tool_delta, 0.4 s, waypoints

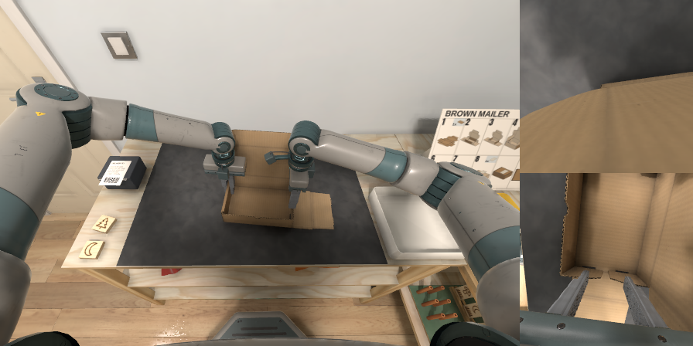R 110 640 411, 0 100 0, 9 0 100, 64. L -111 690 468, -1 100 1, 100 1 -9, 10. Base. Head -1 52. Camera 721, 0 78 62, 100 0 0

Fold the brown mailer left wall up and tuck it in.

R474501475500500546499 L499499519499499500490 B500500500
